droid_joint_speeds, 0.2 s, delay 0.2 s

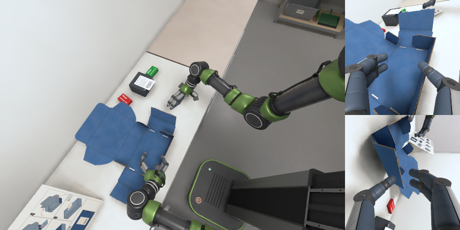R joints 25 5 84 31 -88 -97, 528 -222 142, 34 88 -32, 5 33 94, 26, tips 0 -22 146, 12 21 147, -12 21 147. L joints 3 -3 88 52 -98 -10, 494 52 123, 51 -72 -48, -86 -38 -35, 60, tips 0 40 146, 12 -37 147, -12 -37 147. Torso joints 805. Base. Camera 323 132 903, 21 -37 -91, -90 -43 -4

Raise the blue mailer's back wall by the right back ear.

[-0.46, 0.28, -0.03, -0.62, -0.16, 0.16, 0.79, 0.000, 0.000, 0.000, 0.000, 0.000, 0.000, 0.000, 0.000, 0.000, -0.10, 0.16, -0.16, -0.25, 0.03, -0.49, 0.79, 0.000, -0.031, -0.005, 0.000, 0.020, -0.002, 0.000, 0.020, -0.002, 0.000, 0.000, 0.000, 0.00]
